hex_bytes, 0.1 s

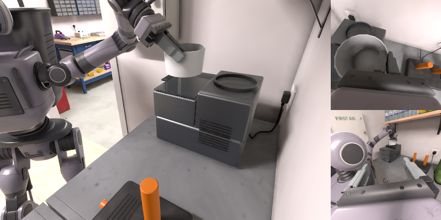R -711 40 411, 96 7 28, 29 -8 -95, 94. L 37 116 485, 70 65 -28, -40 4 -91, 9. Camera 479, -1 50 86, 100 2 0

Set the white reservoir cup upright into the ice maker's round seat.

80080080080080080000087B78D8987EB7F67FFF01
